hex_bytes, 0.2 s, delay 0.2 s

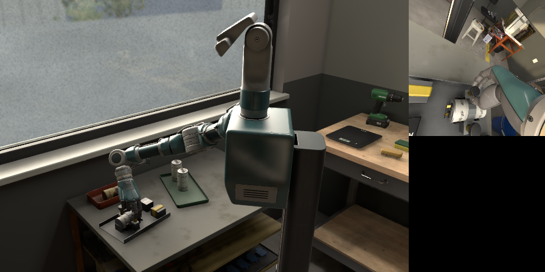R -262 900 1323, 1 100 1, 44 0 -90, 20, tips 14 30 124, 23 64 125, 6 65 125, -10 43 56, -22 41 51. Base. Camera 1800, 0 39 92, 100 -1 0

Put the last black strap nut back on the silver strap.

8058018017F5806D45F2B800800800800800800800800800800800800800800800800800800
